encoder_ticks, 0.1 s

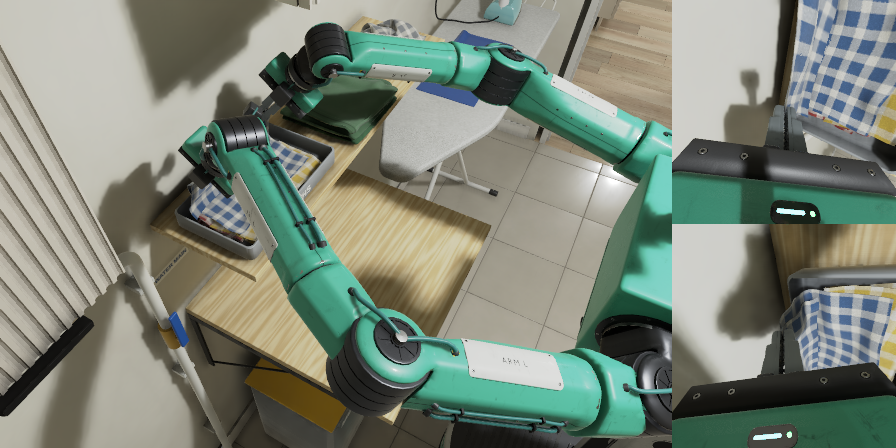R joints 104 2 -77 49 -111 76 -44, 837 43 428, 63 14 -77, -77 1 -63, 3. L joints 118 33 -107 67 97 -61 -58, 834 248 426, 62 -13 -77, -78 0 -63, 3. Torso joints 670. Base. Camera 285 716 1110, 32 -55 -77, -87 -50 -1
3231,2065,1167,2607,782,2913,1547,3,3395,2422,828,2807,3157,1354,1384,3,670,0,0,2048

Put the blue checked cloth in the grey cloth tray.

3226,2083,1165,2652,785,2930,1573,6,3399,2439,828,2843,3154,1345,1403,5,670,0,0,2048
